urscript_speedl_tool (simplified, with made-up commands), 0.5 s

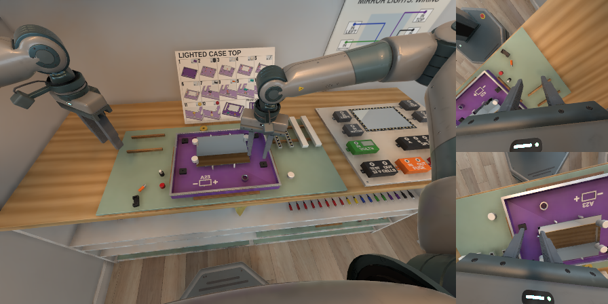R 103 491 397, -1 100 1, -97 -1 24, 42. L -356 402 371, 0 100 0, -91 0 42, 50. Base. Camera 575, 0 77 63, 100 0 0

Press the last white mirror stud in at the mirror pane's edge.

right: speedl(in_tool([0.029, -0.215, 0.029, 0.00, 0.00, 0.00]), a=5)
right: rq_move(172)
left: speedl(in_tool([0.000, -0.001, 0.000, 0.00, 0.00, 0.00]), a=5)
left: rq_move(156)
set_base([0.000, 0.000, 0.000])
